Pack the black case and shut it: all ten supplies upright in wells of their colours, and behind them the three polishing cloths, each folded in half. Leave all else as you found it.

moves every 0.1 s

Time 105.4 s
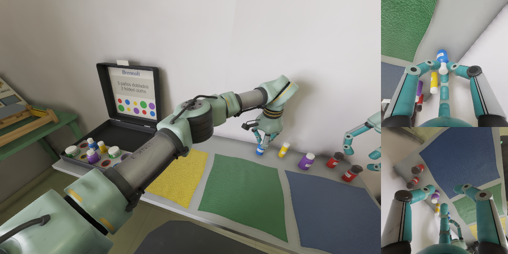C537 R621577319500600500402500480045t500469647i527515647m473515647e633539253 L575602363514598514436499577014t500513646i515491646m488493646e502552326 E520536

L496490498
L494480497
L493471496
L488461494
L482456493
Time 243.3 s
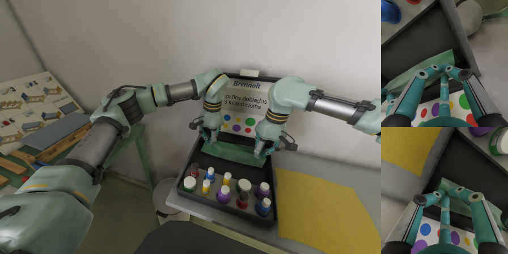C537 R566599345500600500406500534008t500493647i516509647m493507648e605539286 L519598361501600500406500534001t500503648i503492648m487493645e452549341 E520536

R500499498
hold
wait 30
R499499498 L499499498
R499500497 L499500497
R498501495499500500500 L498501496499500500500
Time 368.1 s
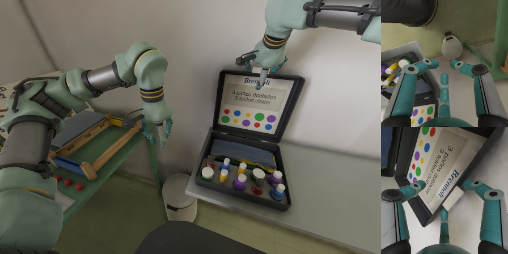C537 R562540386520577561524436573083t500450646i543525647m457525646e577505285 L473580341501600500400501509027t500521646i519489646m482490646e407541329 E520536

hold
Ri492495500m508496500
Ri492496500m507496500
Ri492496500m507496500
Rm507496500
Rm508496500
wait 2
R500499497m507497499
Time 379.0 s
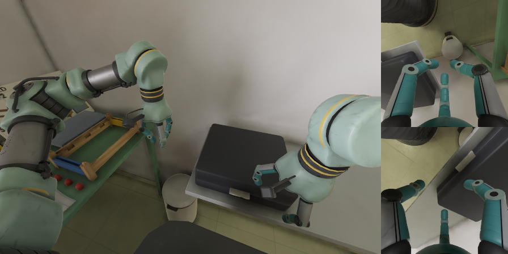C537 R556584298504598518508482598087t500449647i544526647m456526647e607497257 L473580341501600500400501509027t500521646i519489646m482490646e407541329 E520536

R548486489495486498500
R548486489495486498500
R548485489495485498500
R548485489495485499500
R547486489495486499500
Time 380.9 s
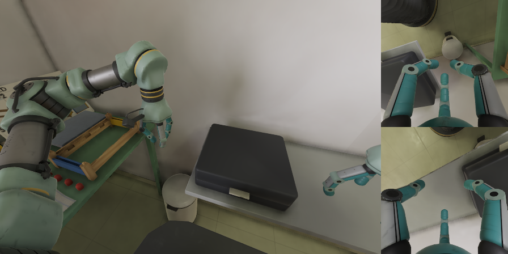C537 R588575292502600508474493596087t500449647i544526647m456526647e630511231 L473580341500600500400500509027t500521646i519489646m482490646e407541329 E520536

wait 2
R499499499 Lt500509500i508496500m492495500
Lt500518500i515491500m485491500
Lt500524500i521488500m479488500
Lt500521500i519489500m480489500
hold
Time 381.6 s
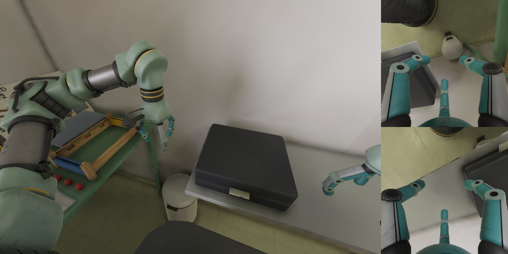C537 R588575292502600508474493596087t500449647i544526647m456526647e629510231 L473580341500600500400500509072t500545647i538478647m462479646e407541329 E520536

hold
Lm498498500
hold
hold
hold
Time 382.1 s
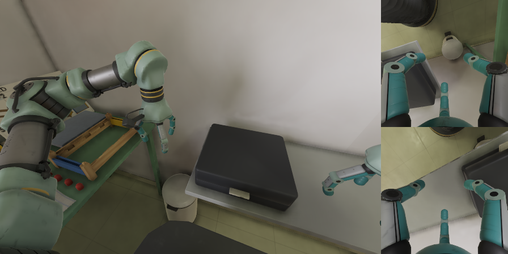C537 R588575292502600508474493596087t500449647i544526647m456526647e629510231 L473580341500600500400500509085t500551647i544475646m456475646e407541329 E520536

hold
hold
hold
hold
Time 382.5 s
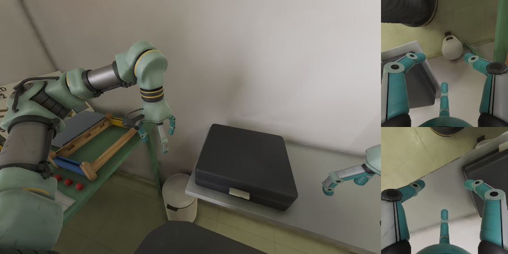C537 R588575292502600508474493596087t500449647i544526647m456526647e629510231 L473580341500600500400500509085t500551647i544475646m456474646e407541329 E520536

hold
hold
hold
hold
hold
hold
hold
hold
hold
hold
hold
hold
hold
hold
L499499499
hold
hold
L499499499
done
